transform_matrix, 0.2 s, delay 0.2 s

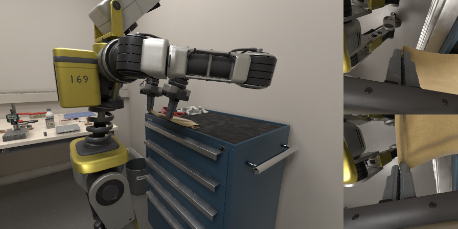R 250 -69 476, -23 16 -96, 97 5 -22, 2. L 258 130 474, -22 -17 -96, 98 -3 -22, 3. Base. Camera -117 -626 614, 55 81 -20, 83 -56 0
right matrix: -0.009 0.974 -0.226 0.250 0.985 0.047 0.164 -0.069 0.171 -0.221 -0.960 0.476; gripper: 0.002
left matrix: -0.008 0.976 -0.218 0.258 0.985 -0.030 -0.173 0.130 -0.175 -0.216 -0.961 0.474; gripper: 0.003
base: 0.000 0.000 0.000

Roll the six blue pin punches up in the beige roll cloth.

right matrix: -0.014 0.969 -0.245 0.245 0.984 0.056 0.168 -0.069 0.176 -0.239 -0.955 0.456; gripper: 0.005
left matrix: -0.011 0.972 -0.236 0.253 0.986 -0.029 -0.167 0.131 -0.169 -0.234 -0.957 0.454; gripper: 0.005
